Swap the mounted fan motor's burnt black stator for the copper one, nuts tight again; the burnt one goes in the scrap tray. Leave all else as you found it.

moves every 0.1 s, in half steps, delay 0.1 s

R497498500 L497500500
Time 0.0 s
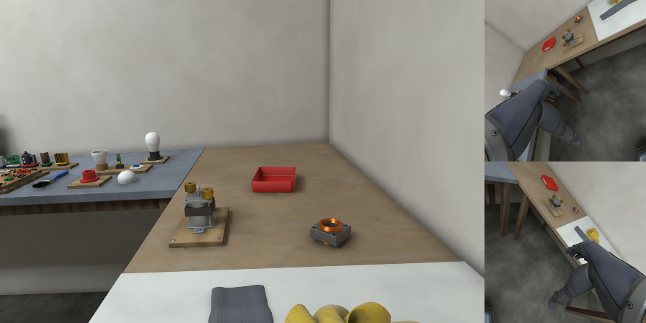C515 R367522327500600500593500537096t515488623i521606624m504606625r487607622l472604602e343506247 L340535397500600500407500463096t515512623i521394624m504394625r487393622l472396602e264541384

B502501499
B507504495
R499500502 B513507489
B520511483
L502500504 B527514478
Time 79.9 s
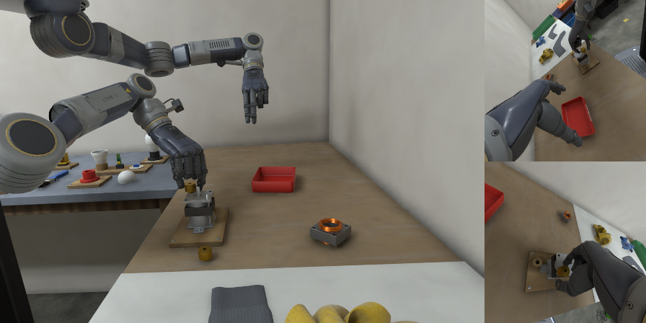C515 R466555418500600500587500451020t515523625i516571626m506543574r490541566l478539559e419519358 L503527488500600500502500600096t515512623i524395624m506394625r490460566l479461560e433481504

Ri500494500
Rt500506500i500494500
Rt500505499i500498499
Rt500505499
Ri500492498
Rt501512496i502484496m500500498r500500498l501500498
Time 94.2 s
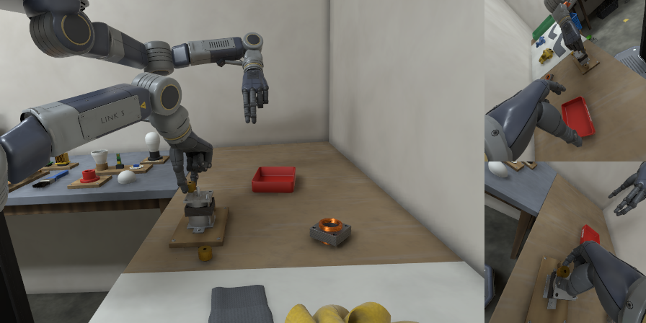C515 R466554418499600500546501589015t516526624i515568625m507545563r490542557l478541551e420521328 L503527488500600500502500600096t515512623i524395624m506394625r490460566l479461560e433481504

R497498500500602497500i500501501r500499506l501499505
R497500500498606499500m499500506r500499504
R498500499500610500500m499500503r500500503l500500502e502500568
R497500498498610499500r500500502l500500502
R498498499498610499500t499504501i500494500m500500504r500500504l501500504
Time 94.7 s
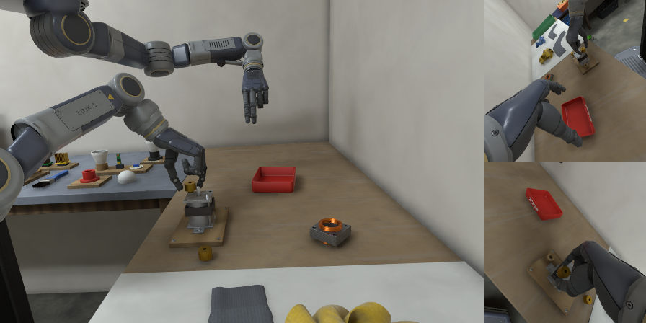C515 R466554418500600501600500509016t516525624i515569626m506544570r490540562l478539556e417525342 L503527488500600500502500600096t515512623i524395624m506394625r490460566l479461560e433481504

R498500499497610500500
R496498499497586500500i500494500
R493498499497540500500t500505500i500498500
R494498498499510502500t500506499
R495498496t500506500i500498499
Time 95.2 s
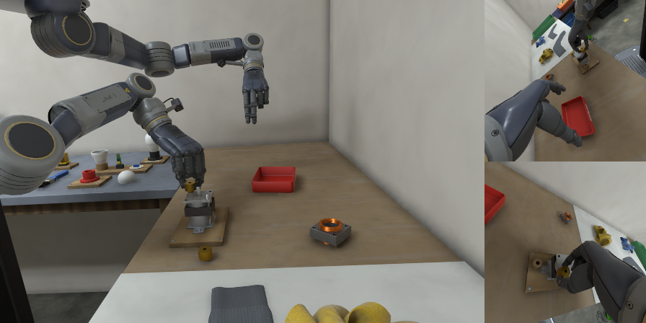C515 R466554418500600500587500451010t515530625i515566626m506544574r490540566l479539560e418520358 L503528488500600500502500600096t515512623i524395624m506394625r490460566l479461560e433481504

Rt500505499i501490498
R497500498500498500500t501512496i502482495m500500497r500500498l500500498
R497500498500494500500t502520492i504475491r500500497
R497500498500470500500t502521492i504475491m500500497l501500497e505506471
R497498498500428500500t501521492m500500497r500500497
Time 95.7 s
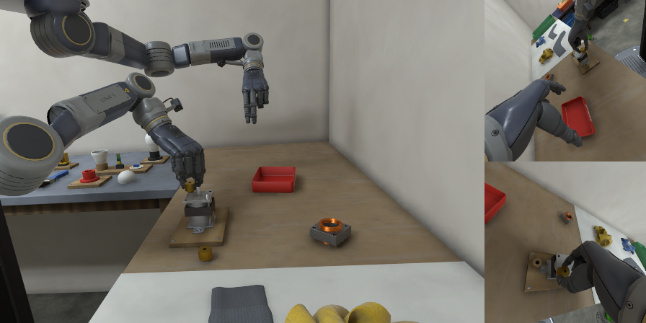C515 R466554418500600500592500460008t516531624i516564626m506544571r490540563l479539558e418521355 L503528488500600500502500600096t515512623i524395624m506394625r490460566l479461560e433481504

R496498499500400500500m500500497r500500497l501500497
R496500499500392500500i503477491m500500497e492520411
R496500499502390501500m500500497r500500497l500500498
R496500499502390501500m500500497l500500498
R498500499502394501500
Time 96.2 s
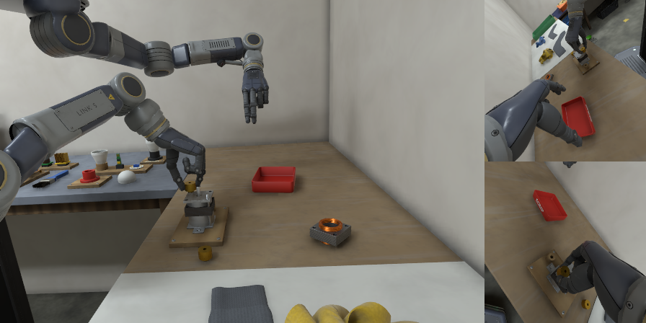C515 R466554418500600499583500556008t515531624i515563626m506544567r490540560l479540554e416525333 L503527488500600500502500600096t515512623i524395624m506394625r490460566l479461560e433481504

R498498499502398501500m500500497r500501497l500501498
R498498499500400500500
R498500499500400500500
R498500499502400501500i504478492m500501498r500501499l500501499
R498500499502398501500
